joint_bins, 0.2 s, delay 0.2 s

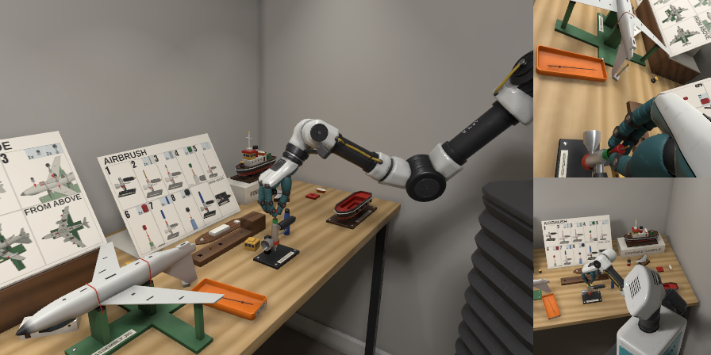R joints 30 20 89 33 -84 -21, 569 -313 141, 0 0 -100, 92 39 0, 1, tips 14 38 124, 24 55 125, 6 55 125, -10 43 56, -22 42 51. Torso joints 399. Base. Camera 641 625 538, -5 -95 -31, -100 5 0

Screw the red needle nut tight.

133 104 113 56 123 201 0 128 128 128 128 128 128 128 128 128 128 128 128 128 128 128 128 128 128 128
